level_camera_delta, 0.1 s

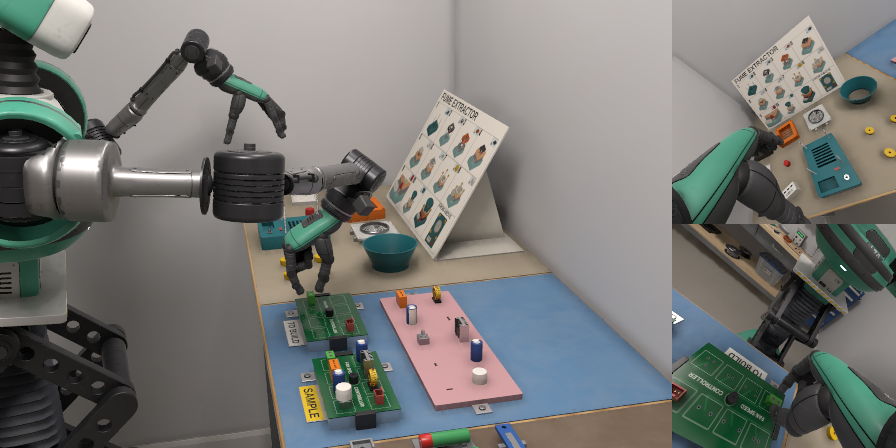R -72 568 1238, -1 100 0, -99 -1 -17, 9, tips 16 29 124, 16 61 126, 7 44 64, -10 43 56, -22 41 51. L -190 389 1623, 0 100 0, -95 0 -32, 96, tips 15 12 123, 21 -106 124, 4 -106 125, -13 -107 122, -28 -104 102. Base. Camera 622, -1 35 94, 100 4 0

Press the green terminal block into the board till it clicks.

R487497497500502500501t499500500i499502499m500499507r500498507l501498506 L500500500 B500500500
